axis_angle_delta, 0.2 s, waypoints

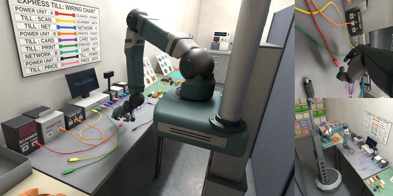R 464 -193 828, 8 -50 -86, 99 17 -1, 10, tips 17 29 107, 17 65 108, 6 43 74. Base. Camera -24 630 1343, 35 -87 -36, -92 -39 5

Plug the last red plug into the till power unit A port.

position: 0.1 0.7 -2.0; rotation: -0.55 -0.28 0.78 2.5; gripper: 1.1; thumb: 0.0 0.0 0.0; index: 0.0 0.1 0.0; middle: 0.0 0.0 0.0
base: 0.0 0.0 0.0
